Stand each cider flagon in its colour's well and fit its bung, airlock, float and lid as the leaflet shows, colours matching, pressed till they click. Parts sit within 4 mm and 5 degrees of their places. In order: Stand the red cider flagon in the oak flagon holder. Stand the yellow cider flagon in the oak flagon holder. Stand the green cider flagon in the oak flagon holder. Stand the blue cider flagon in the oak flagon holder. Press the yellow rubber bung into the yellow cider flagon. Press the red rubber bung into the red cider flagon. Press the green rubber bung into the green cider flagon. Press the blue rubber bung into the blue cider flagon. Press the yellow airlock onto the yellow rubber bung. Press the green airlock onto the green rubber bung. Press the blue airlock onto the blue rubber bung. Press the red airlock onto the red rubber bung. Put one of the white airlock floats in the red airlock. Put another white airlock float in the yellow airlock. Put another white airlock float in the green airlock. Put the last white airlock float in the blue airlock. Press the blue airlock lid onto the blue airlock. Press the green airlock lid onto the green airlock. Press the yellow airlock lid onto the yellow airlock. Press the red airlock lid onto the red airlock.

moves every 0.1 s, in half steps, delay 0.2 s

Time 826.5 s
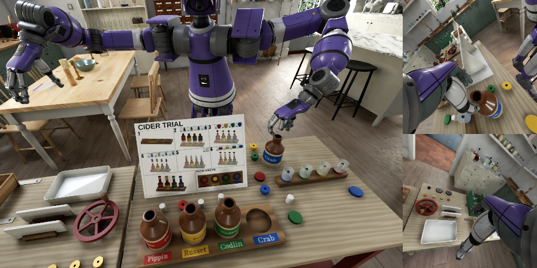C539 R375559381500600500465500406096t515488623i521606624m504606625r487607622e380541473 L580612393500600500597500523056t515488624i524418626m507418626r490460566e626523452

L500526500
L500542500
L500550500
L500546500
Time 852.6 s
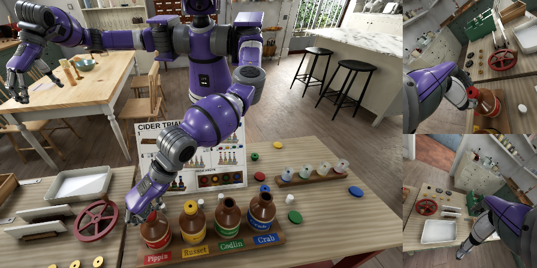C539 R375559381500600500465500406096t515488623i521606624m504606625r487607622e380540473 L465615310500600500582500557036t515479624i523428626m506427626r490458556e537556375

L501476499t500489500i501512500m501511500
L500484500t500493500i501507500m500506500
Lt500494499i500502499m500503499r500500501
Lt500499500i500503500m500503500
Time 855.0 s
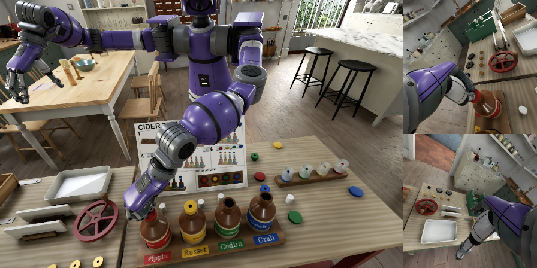C539 R375559381500600500465500406096t515488623i521606624m504606625r487607622e380541473 L465612309500600500582500557006t516462623i523442624m506441624r490459559e537556375

L503480503t499505501i500496501m500497501r500501506
L515486508500502500500t500510500i500491500m500491500e529486493
L530490519t500515500i500487500m500486500
L549492531501504501500t500516500i500485500m500485500
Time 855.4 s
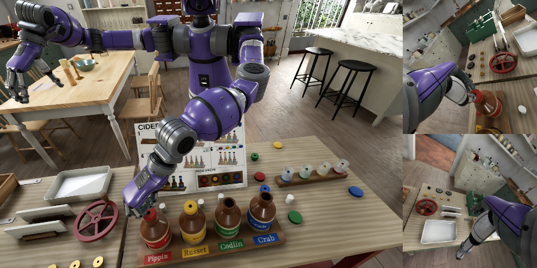C539 R375559381500600500465500406096t515488623i521606624m504606625r487607622e380540473 L467608310500600500582500557017t515469624i524437625m506437625r490460565e540553374

L566492541501506501500i500490500
L585496550501506499500
L597500558501506499500
L604504560501506499500e622492529
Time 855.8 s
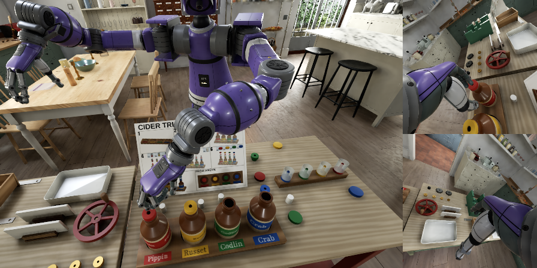C539 R375559381500600500465500406096t515488623i521606624m504606625r487607622e380541473 L480607318500600499584500554046t515484624i524423625m506422625r490460566e561552374

L611508562503506500500e621492540
L613510561503506500500e616496549
L614514562503506500500e610498558
L611518562501506499500e601498566
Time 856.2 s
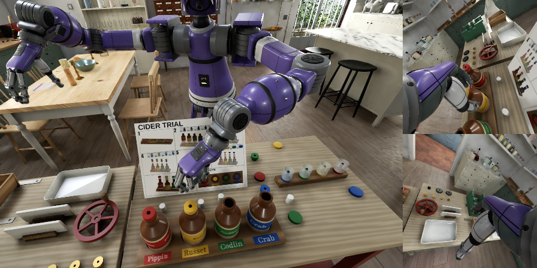C539 R375559381500600500465500406096t515488623i521606624m504606625r487607622e380541473 L502608331500600499586501551047t515484624i524422625m506422625r490460566e586550382

L612520563501506499500e595496574
L610522563503506500500e586494579
L608526565503504500500e580492584
L605528564500504500500
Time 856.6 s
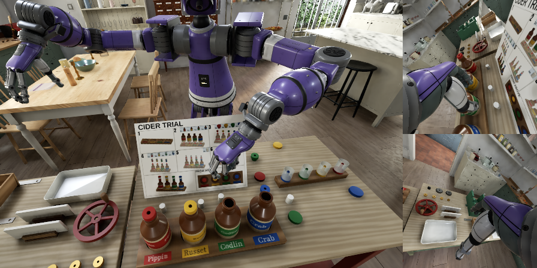C539 R375559381500600500465500406096t515488623i521606624m504606625r487607622e380541473 L525611344500600500588500547047t515484624i524422625m506422625r490460566e607550397

L604530569501506499500
L602532573501506499500
L597534577
L590536583503504500500
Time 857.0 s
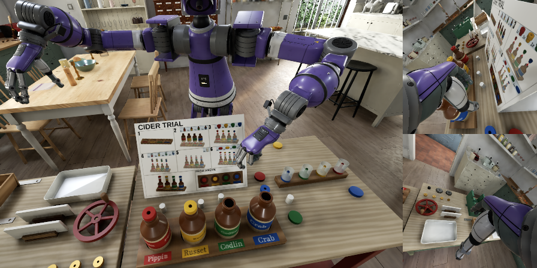C539 R375559381500600500465500406096t515488623i521606624m504606625r487607622e380541473 L547617359500600499590500544047t515484624i524422625m506422625r490460566e620546416

L581538591503506500500
L563542602500508500500e521472581
L543544606500510500500e514476570
L514548600500510500500e507486544
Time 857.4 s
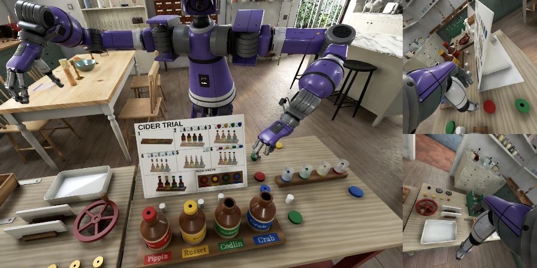C539 R375559381500600500465500406096t515488623i521606624m504606625r487607622e380540473 L564625378500600500591500541047t515484624i524422625m506422625r490460566e627540435

L493554589501508499500e503494519
L482556564501506499500
L482558543503504500500
L486546520
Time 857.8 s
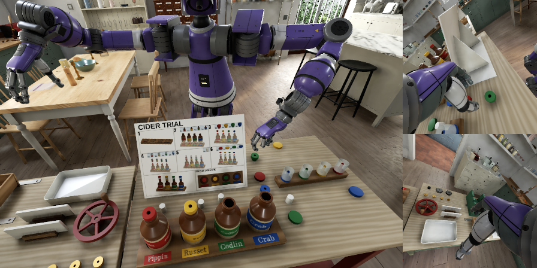C539 R375559381500600500465500406096t515488623i521606624m504606625r487607622e380541473 L564636396500600500594500535047t515484624i524422625m506422625r490460566e628539440

L494534508500502500500
L499518501
hold
hold
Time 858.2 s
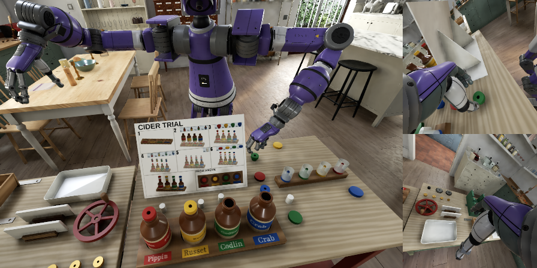C539 R375559381500600500465500406096t515488623i521606624m504606625r487607622e380541473 L562644399500600500594500534047t515484624i524422625m506422625r490460566e627542434

hold
L500508500
L500518500
L500530500
L500538500
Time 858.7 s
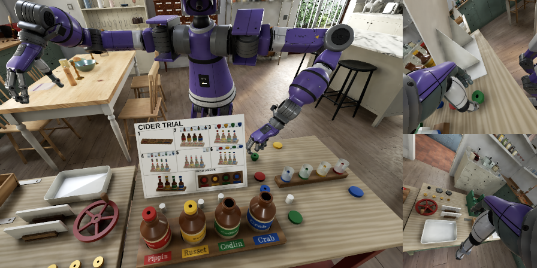C539 R375559381500600500465500406096t515488623i521606624m504606625r487607622e380541473 L562646399500600500594500534047t515484624i524422625m506422625r490460566e626543433

L500536500
L500526500t500497500i500502500m500503500
L501514499t500495500m500502500
L501510499t500490499i500504500m500504499r500500498
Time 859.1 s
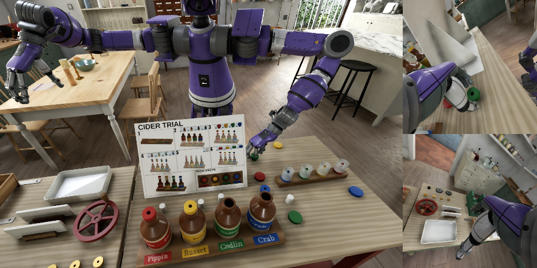C539 R375559381500600500465500406096t515488623i521606624m504606625r487607622e380541473 L562652399500600500594500534046t515484624i524423625m506423625r490460566e625546428

Lt500496500i500504500m500504500r500500501
Lt500496500i500505500m500505500r500500501
Lt500497500i500505500m500504500
Li500505500m500505500
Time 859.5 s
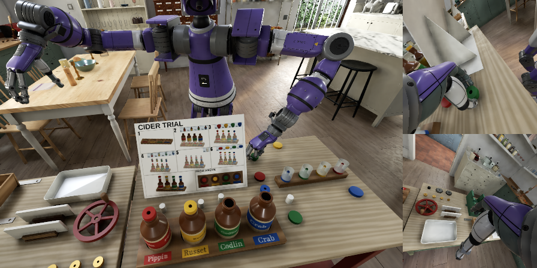C539 R375559381500600500465500406096t515488623i521606624m504606625r487607622e380541473 L562654399500600500594500534034t515477624i524428625m506428625r490460566e625547427

Lt500501500i500505500m500502500
Lt500496500i500501500
Lt501489498i499503499m500503499r500500497
Lt501485496i499504498m500504498
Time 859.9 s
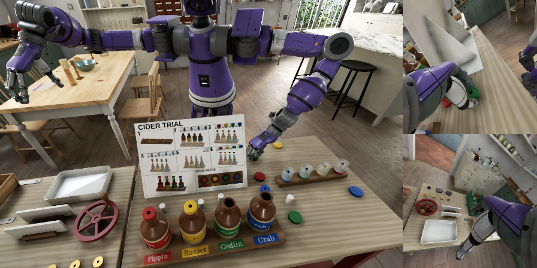C539 R375559381500600500465500406096t515488623i521606624m504606625r487607622e380541473 L562654399500600500594500534031t515477625i524431626m506430625r490460566e625547427

Lt501490498i499504499r500500497
L500498500t501489498i499507499m500506499r500500497
L500488500m500507499r500500497
L500474497r500500497
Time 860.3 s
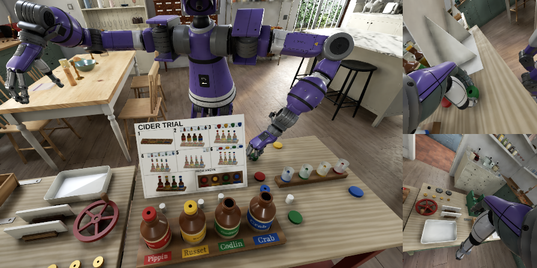C539 R375559381500600500465500406096t515488623i521606624m504606625r487607622e380541473 L562654399500600500594500534028t515474624i523431625m506430625r490460562e625547427

L504460489t501488497m500506498r500500497
L507454475
L511448453t501487497r500499497
L516442430
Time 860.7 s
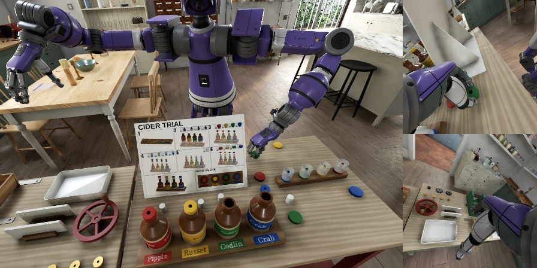C539 R375559381500600500465500406096t515488623i521606624m504606625r487607622e380541473 L563646396500600500594500534028t515474624i523431625m506431625r490460559e626543432

L510438408m500506498
L500436398t501486496i500507498r500499499
L482436393r500498499
L468436395t501485496i499508498m500507497
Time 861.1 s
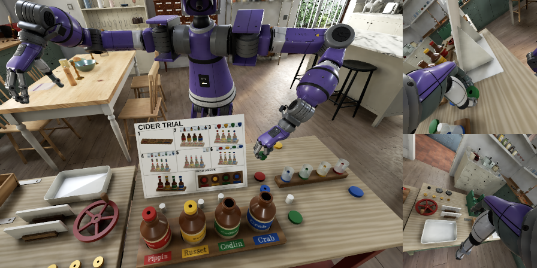C539 R375559381500600500465500406096t515488623i521606624m504606625r487607622e380541473 L565633378500600500594500534028t515474624i524432625m506431625r490459556e626543431

L451440396
L439444401
L428448409t502485496e458512417
L420452413500502500500
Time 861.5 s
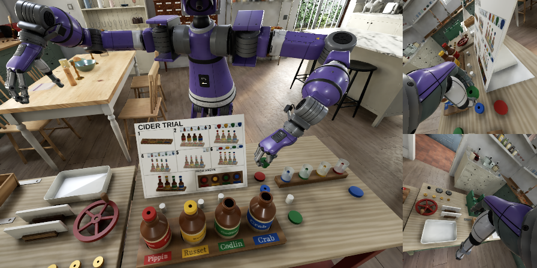C539 R375559381500600500465500406096t515488623i521606624m504606625r487607622e380541473 L556621357500600500594500534027t515474624i524432625m506431625r490457556e621547417

L412456413
L409464415
L412468415
L419474417497498500500
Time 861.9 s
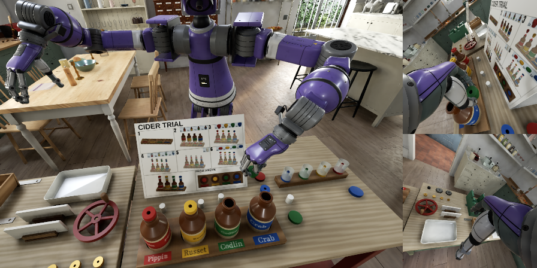C539 R375559381500600500465500406096t515488623i521606624m504606625r487607622e380541473 L538612339500600501594500533027t515474624i524432625m506432625r490457556e608548398

L434484425e424498439
L447490434
L466494450
L482502468
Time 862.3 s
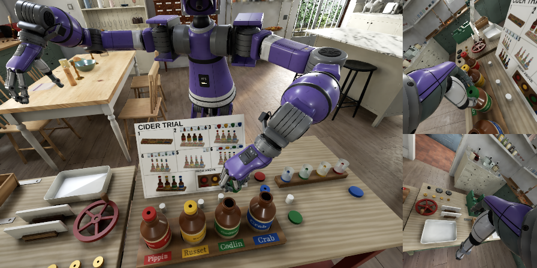C539 R375559381500600500465500406096t515488623i521606624m504606625r487607622e380540473 L523607322500600501594500533027t515474624i524432625m506432625r490457556e592549385

L494508481
L499514493
L500512500
hold
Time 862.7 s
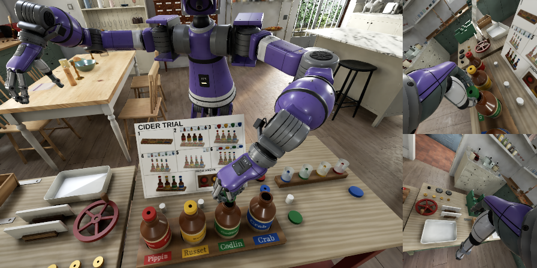C539 R375559381500600500465500406096t515488623i521606624m504606625r487607622e380540473 L521609318500600500594500534027t515474624i524432625m506431625r490457556e587550382

hold
hold
L501504499
L503510497
L500516497
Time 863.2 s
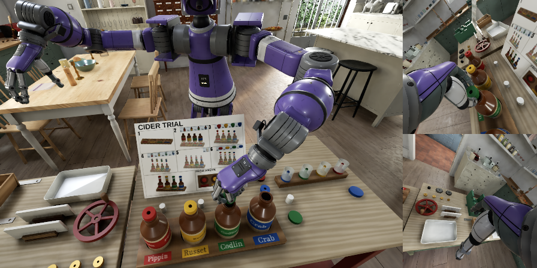C539 R375559381500600500465500406096t515488623i521606624m504606625r487607622e380540473 L521609318500600500594500534028t515474624i524431625m506431625r490457556e587550382

L500518500
L500518500
L501514499t501488498i499506499m500505499
L500512500t500496499i500502499m500502499
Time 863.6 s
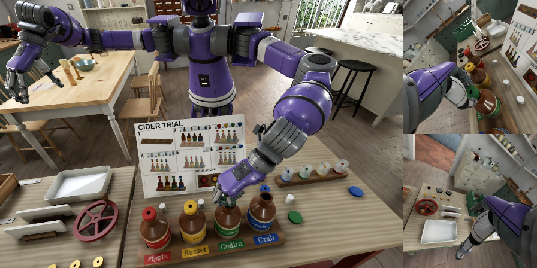C539 R375559381500600500465500406096t515488623i521606624m504606625r487607622e380540473 L521613318500600500594500534028t515474624i524431625m506431625r490457556e586552382

L500508500t500501500i500499500m500499500
Li500499500
Lt500501500i500498500m500498500
Lt500502500i500498500m500498500
